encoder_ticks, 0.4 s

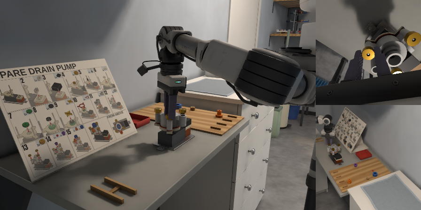R joints -74 100 73 126 72 98 91, 604 64 122, 1 0 -100, 57 -82 0, 23. Torso joints 614. Base. Camera 419 858 363, 26 -93 -26, -96 -27 1
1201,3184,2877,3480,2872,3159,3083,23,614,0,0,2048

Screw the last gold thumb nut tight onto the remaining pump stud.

1205,3174,2871,3480,2878,3171,3679,14,614,0,0,2048
